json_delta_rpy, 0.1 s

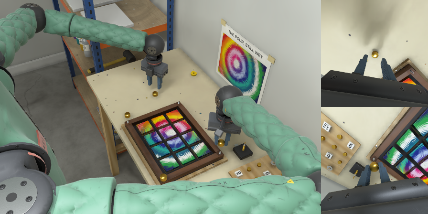R 728 -42 101, 0 0 -100, -74 67 0, 24. L 708 397 62, 0 0 -100, 44 -90 0, 39. Base. Camera 144 -590 1029, 37 61 -70, 85 -52 -1

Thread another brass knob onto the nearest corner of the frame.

{"right": {"position": {"x": 0.0, "y": -0.4, "z": -0.3}, "grip": 0.00}}
